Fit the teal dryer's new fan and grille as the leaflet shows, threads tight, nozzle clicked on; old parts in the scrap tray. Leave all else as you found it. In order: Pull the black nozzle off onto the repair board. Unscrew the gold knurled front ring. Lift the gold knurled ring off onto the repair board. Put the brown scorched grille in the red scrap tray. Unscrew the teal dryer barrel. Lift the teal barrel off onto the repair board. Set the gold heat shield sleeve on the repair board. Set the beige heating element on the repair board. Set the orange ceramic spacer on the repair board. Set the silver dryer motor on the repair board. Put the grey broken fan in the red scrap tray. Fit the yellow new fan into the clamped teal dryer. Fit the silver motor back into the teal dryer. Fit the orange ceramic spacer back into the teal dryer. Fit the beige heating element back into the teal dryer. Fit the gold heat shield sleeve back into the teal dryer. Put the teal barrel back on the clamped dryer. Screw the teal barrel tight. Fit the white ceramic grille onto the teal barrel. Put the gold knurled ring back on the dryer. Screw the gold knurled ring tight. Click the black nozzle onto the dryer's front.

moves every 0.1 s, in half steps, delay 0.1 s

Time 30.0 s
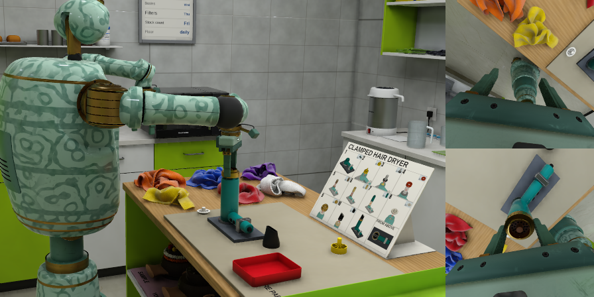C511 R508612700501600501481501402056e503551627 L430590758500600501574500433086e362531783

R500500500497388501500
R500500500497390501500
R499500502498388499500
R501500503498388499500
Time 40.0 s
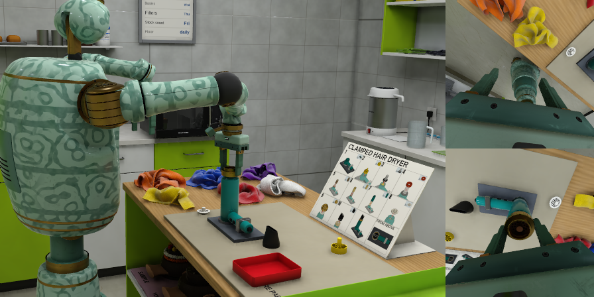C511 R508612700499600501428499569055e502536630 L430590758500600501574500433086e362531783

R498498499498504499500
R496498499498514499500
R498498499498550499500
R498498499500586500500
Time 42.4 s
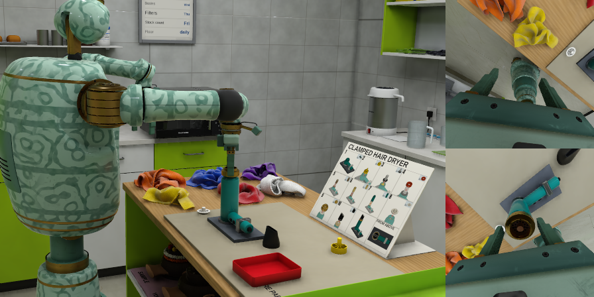C511 R508611700500600500491500400069e503547628 L430590758500600501574500433086e362531783

R500498500501604498500
R500500500500606500500
R500500500500606500500
R498500499500604500500
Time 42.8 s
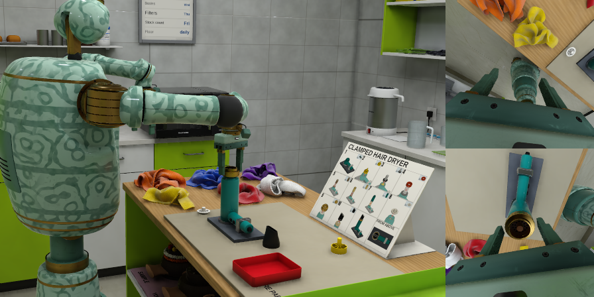C511 R508611700500600500422500437069e503551628 L430590758500600501574500433086e362531783

R498498499501604498500
R499500497501598498473
R499500497500558500500
R500500500500512500500
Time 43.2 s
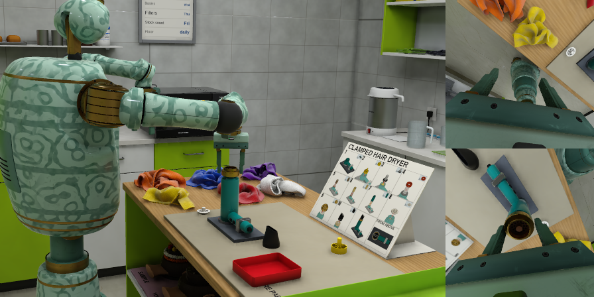C511 R508611700500600500400500505057e503555627 L430590758500600501574500433086e362531783

R496500499500478500500
R496500499499458502500
R498498499499432502500
R498498499499408502500
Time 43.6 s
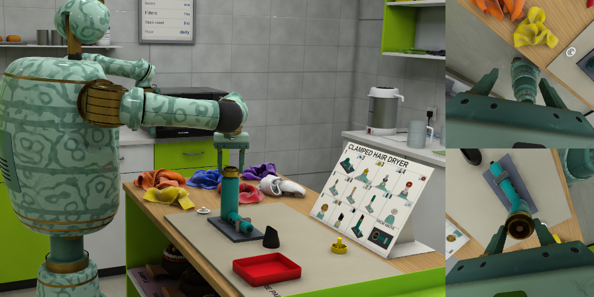C511 R508611700500600500401500485057e503554627 L430590758500600501574500433086e362531783

R498498499499398502500
R498498499499396502500
R498498499497396501500
R498498499497398501500
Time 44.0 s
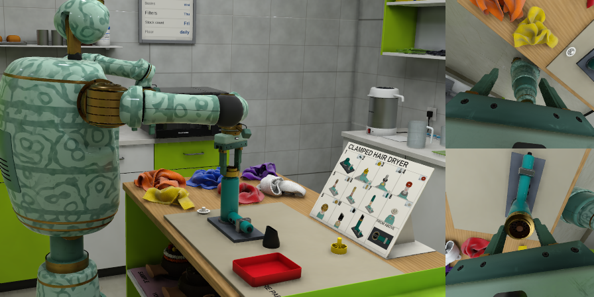C511 R508611700500600500439501421057e503550627 L430590758500600501574500433086e362531783

R500498500497396501500
R500498500497398501500
R500498500497396501500
R500498500497398501500
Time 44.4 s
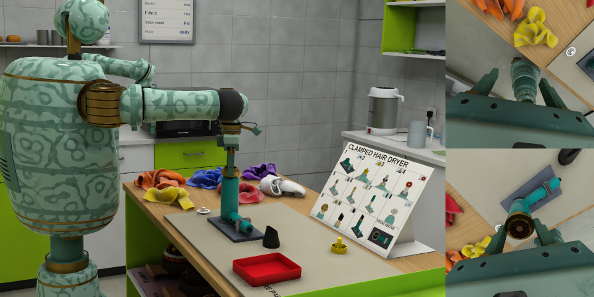C511 R508611700500600501511501401057e503546627 L430590758500600501574500433086e362531783

R500498500498396499500
R499498502498398499500 L498500499
R499498502498396499500
R499498502498396499500
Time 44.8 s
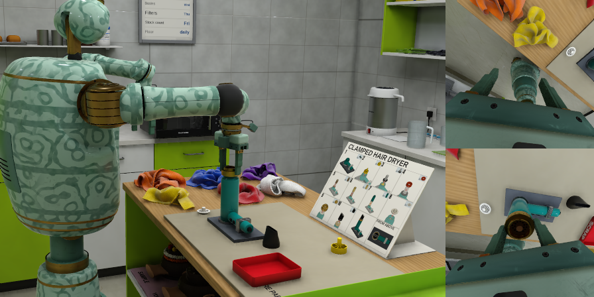C511 R508611700500600500578501437057e503543628 L430590757500600501574500433086e362531783

R499498502500396500500
R499498502500396500500
R499498504500396500500
R499498504500396500500
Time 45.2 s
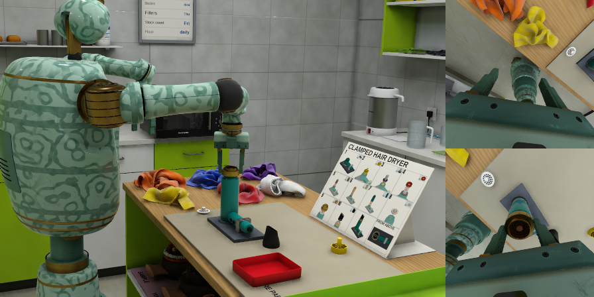C511 R508611700500600500600500510057e503540629 L430590757500600501574500433086e362531783

R497498503502396501500
R497498503502396501500
R497498503499396502500
R497498503499396502500
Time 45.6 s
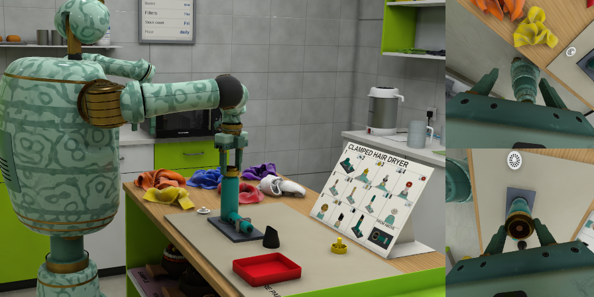C511 R508611700500600500564500577057e502538629 L430590758500600501574500433086e362531783

R497498501499396502500
R496498501501404503500
R496494501502440501500
R496490501500478500500
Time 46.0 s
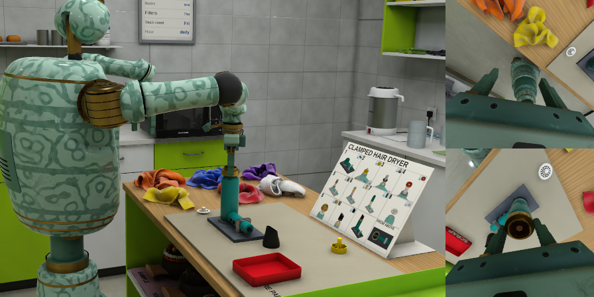C511 R508611700500600500498500600057e502536630 L430590758500600501574500433086e362531783

hold
hold
hold
R498476499
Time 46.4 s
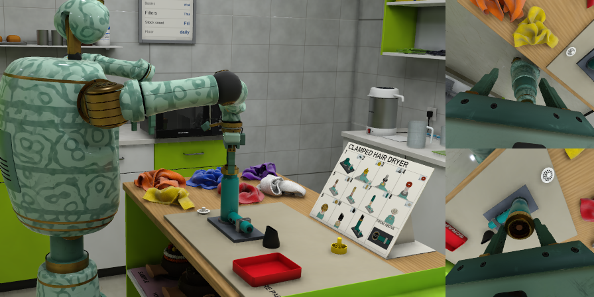C511 R508610700500600500493500600057e502535630 L430590758500600501574500433086e362531783

R496454501500502500500
R480448504500514500500 L498498499
R459460507500528500500
R443480512500536500500
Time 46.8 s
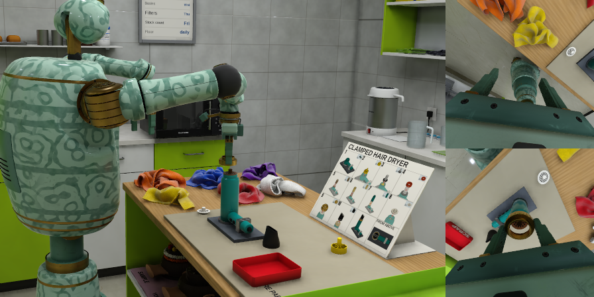C511 R505601701500600500501500600057e501531629 L430590758500600501574500433086e362531783

R435502516500536500500
R433522515500536500500
R439534513500536500500
R443544512500536500500e497534520
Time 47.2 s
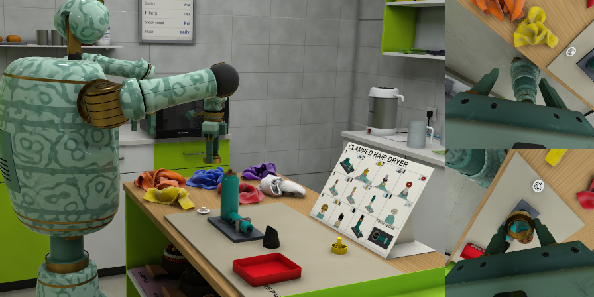C511 R491603704500600500528500596057e500530633 L430590758500600501574500433086e362531783

R450552510502536501500e498542518
R457560509502536501500e497548520
R464562507500536500500
R471566505500536500500
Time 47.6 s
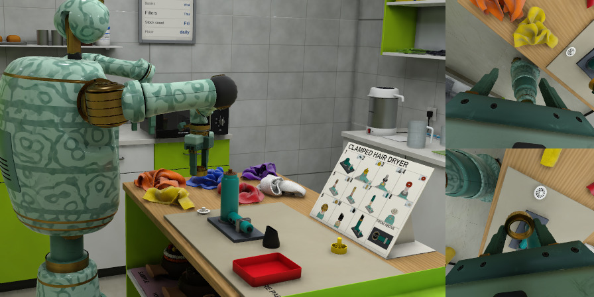C511 R481615706500600500553500585057e499539637 L430590758500600501574500433086e362531783

R477566505501536498500
R480570502501538498500
R482572502501538498500
R487570502500536500500
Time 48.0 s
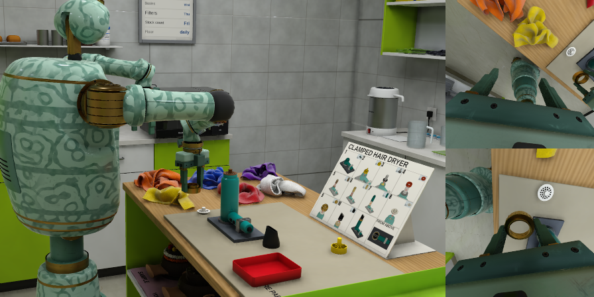C511 R476630707500600500574500567057e498550641 L430590758500600501574500433086e362531783

R491572501502536501500
R494572500503536499500
R496568499501532498500
R498554499500520500500
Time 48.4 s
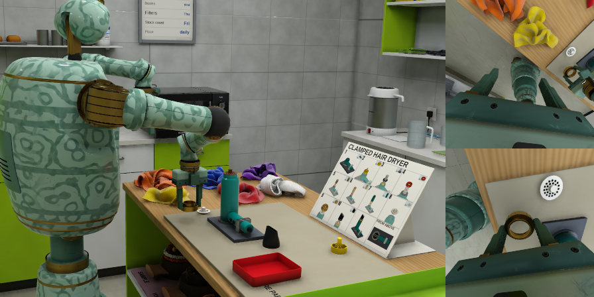C511 R474646708500600500590500544057e495561643 L430590758500600501574500433086e362531783

R500538500
R500524500
R500514500
hold
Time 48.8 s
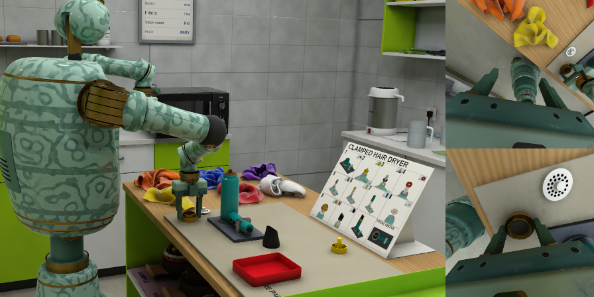C511 R474654708500600500592500539057e493568644 L430590758500600501574500433086e362531783

R499502497
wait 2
R499500497500500500514
hold
R500498500
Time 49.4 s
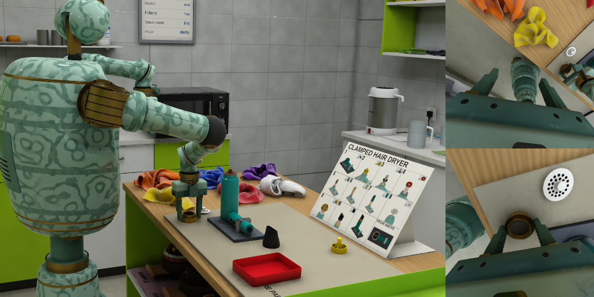C511 R474654708500600500592500539068e492568644 L430590758500600501574500433086e362531783

hold
hold
hold
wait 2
R500470500
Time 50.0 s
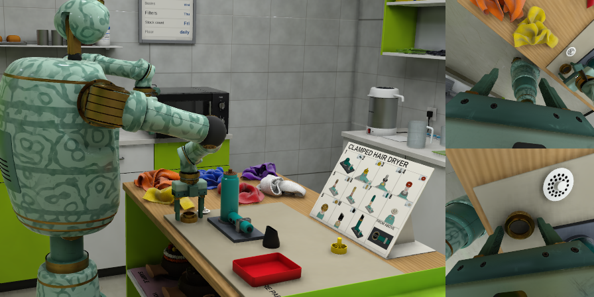C511 R474654708500600500592500539071e492568644 L430590758500600501574500433086e362531783

R500438500500500500491
R503414499
R503402497500500500482
R510396497
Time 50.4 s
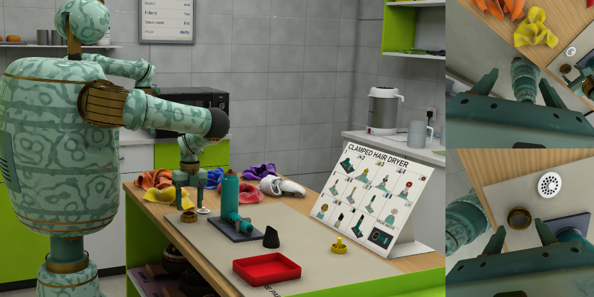C511 R475642708500600501592500539062e495561643 L430590758500600501574500433086e362531783

R518396496498500499491
R528398493
R537400491500500500491
R549408487
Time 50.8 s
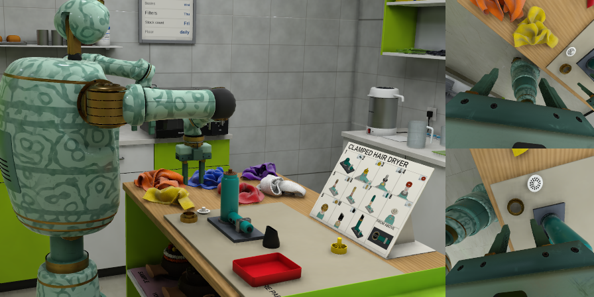C511 R479620707501600500592499539044e499546639 L430590758500600500574500433086e362531783

R562418485
R575434483
R585450480
R585478480
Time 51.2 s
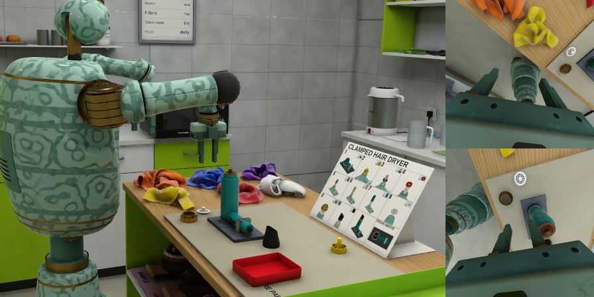C511 R492602704501600501592499539035e501535632 L430590758500600501574500433086e362531783

R576504482
R549518487
R522518493
R507512498
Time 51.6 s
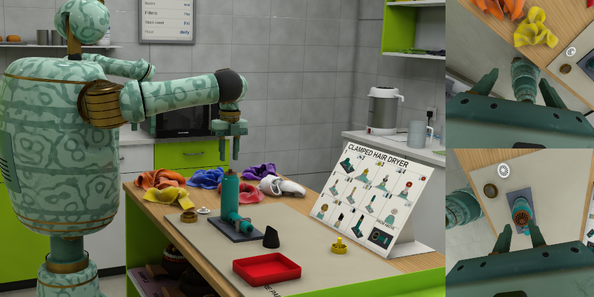C511 R507601700500600500592500539035e502534628 L430590758500600501574500433086e362531783

R503508499
hold
hold
hold
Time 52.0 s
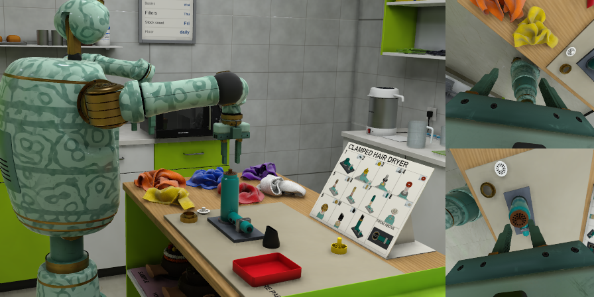C511 R508603700501600500592499539035e502535628 L430590758500600501574500433086e362531783

R498516499499500502500
R498534499
R498534499
R498524499
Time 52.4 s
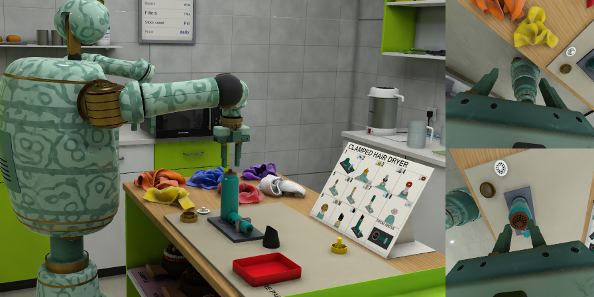C511 R508607700500600500592500539035e503538628 L430590758500600501574500433086e362531783

R498512499
hold
hold
R500500500500500500472
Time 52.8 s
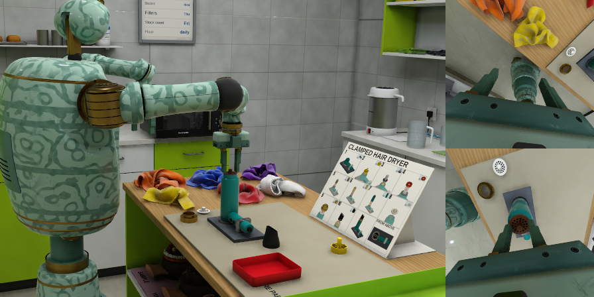C511 R508610700500600500592500539035e503540629 L430590758500600501574500433086e362531783

hold
R498498499
hold
hold
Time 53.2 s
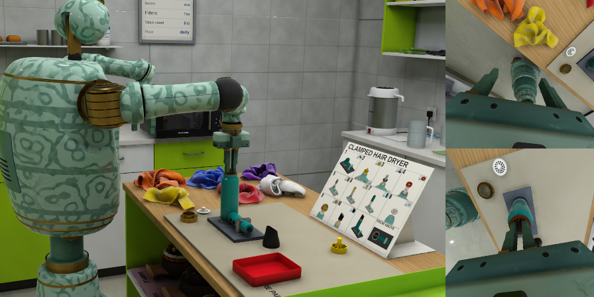C511 R508610700500600500592500539011e503540629 L430590758500600501574500433086e362531783

hold
R500482500
R500464494
R503456472
R507458443
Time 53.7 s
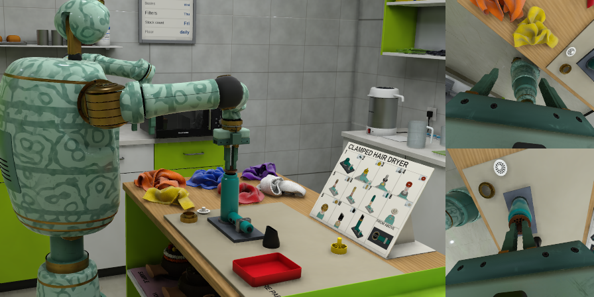C511 R508607700500600500592500539011e503537628 L430590758500600500574500433086e362531783

R512466415
R516478398
R517490389
R517496389
